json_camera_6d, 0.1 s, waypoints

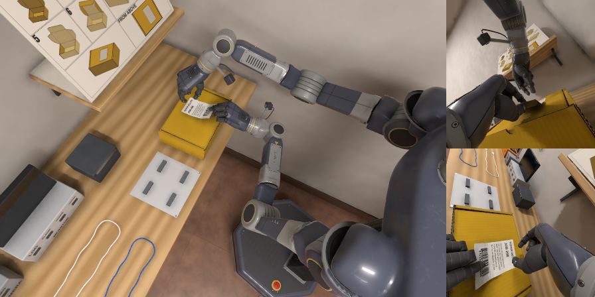R -117 -178 922, -13 40 91, -89 36 -29, 13, tips 15 27 124, 15 66 125, 7 43 74, -10 40 66, -21 39 59. L -38 -137 933, -88 -10 46, 37 45 81, 0, tips 16 -39 123, 18 -49 125, 6 -45 63, -10 -43 56, -22 -42 51. Base. Camera 889, 11 -43 -90
{"right": {"position": [-0.117, -0.178, 0.922], "rotation": [0.442, 0.842, -0.310, -0.888, 0.359, -0.288], "gripper": 0.013, "thumb": [0.015, 0.027, 0.124], "index": [0.015, 0.066, 0.125], "middle": [0.007, 0.043, 0.074], "ring": [-0.010, 0.040, 0.066], "little": [-0.021, 0.039, 0.059]}, "left": {"position": [-0.038, -0.137, 0.933], "rotation": [0.292, -0.886, 0.360, 0.374, 0.452, 0.810], "gripper": 0.000, "thumb": [0.016, -0.039, 0.123], "index": [0.018, -0.049, 0.125], "middle": [0.006, -0.045, 0.063], "ring": [-0.010, -0.043, 0.056], "little": [-0.022, -0.042, 0.051]}, "base": [0.000, 0.000, 0.000]}

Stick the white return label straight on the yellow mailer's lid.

{"right": {"position": [-0.117, -0.167, 0.941], "rotation": [0.430, 0.846, -0.314, -0.893, 0.346, -0.288], "gripper": 0.013, "thumb": [0.015, 0.027, 0.124], "index": [0.015, 0.067, 0.125], "middle": [0.006, 0.043, 0.074], "ring": [-0.010, 0.040, 0.067], "little": [-0.021, 0.039, 0.059]}, "left": {"position": [-0.037, -0.138, 0.933], "rotation": [0.299, -0.885, 0.357, 0.373, 0.453, 0.810], "gripper": 0.000, "thumb": [0.021, -0.050, 0.119], "index": [0.019, -0.037, 0.120], "middle": [0.006, -0.045, 0.063], "ring": [-0.011, -0.043, 0.056], "little": [-0.022, -0.042, 0.051]}, "base": [0.000, 0.000, 0.000]}
